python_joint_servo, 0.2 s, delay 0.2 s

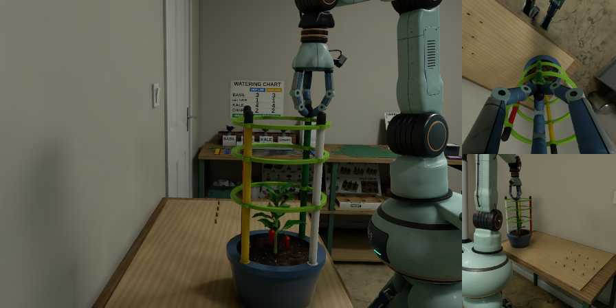R joints -32 -9 107 -5 75 -61, 299 170 1190, 1 0 -100, -6 100 0, 10, tips 0 -12 145, 10 6 145, -13 8 145. Torso joints 272. Base. Camera 458 1079 1257, 2 -98 -19, -100 -3 2
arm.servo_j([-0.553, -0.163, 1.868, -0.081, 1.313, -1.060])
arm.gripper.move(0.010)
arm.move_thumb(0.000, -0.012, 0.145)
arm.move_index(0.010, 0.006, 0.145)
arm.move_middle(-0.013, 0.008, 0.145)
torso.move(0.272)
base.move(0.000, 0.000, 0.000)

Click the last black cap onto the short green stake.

arm.servo_j([-0.550, -0.155, 1.885, -0.082, 1.290, -1.061])
arm.gripper.move(0.000)
arm.move_thumb(0.000, 0.005, 0.135)
arm.move_index(-0.012, -0.007, 0.129)
arm.move_middle(0.011, -0.006, 0.130)
